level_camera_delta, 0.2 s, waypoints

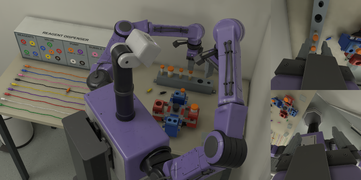R 255 854 837, 0 100 0, 50 0 -86, 94. L 256 1248 1355, 0 100 0, -28 0 -96, 38. Base. Camera 1414, -2 72 69, 100 2 0

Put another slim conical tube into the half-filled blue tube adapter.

R500500500 L501525501 B500500500
